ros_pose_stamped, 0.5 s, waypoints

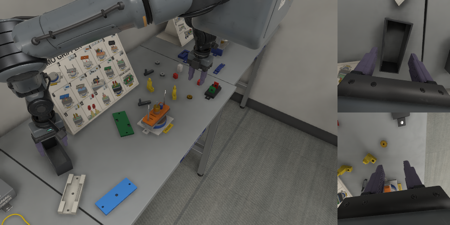R 175 -200 146, 0 0 -100, -100 0 0, 44. L 421 373 77, 1 1 -100, 33 95 1, 70. Base. Camera -191 706 858, 34 -64 -69, -84 -54 8
right_pose: {position: {x: 0.1751, y: -0.1998, z: 0.1457}, orientation: {x: -0.707, y: 0.707, z: 0.000, w: 0.000}}
right_gripper: {position: 0.0439}
left_pose: {position: {x: 0.4213, y: 0.3731, z: 0.0770}, orientation: {x: 0.165, y: 0.986, z: 0.003, w: 0.003}}
left_gripper: {position: 0.0700}
base: {forward: 0.0000, left: 0.0000, turn_left: 0.000}

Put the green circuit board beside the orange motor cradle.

right_pose: {position: {x: 0.1336, y: -0.3176, z: 0.0794}, orientation: {x: -0.707, y: 0.707, z: 0.000, w: 0.001}}
left_pose: {position: {x: 0.4205, y: 0.3731, z: 0.0767}, orientation: {x: 0.165, y: 0.986, z: 0.003, w: 0.002}}
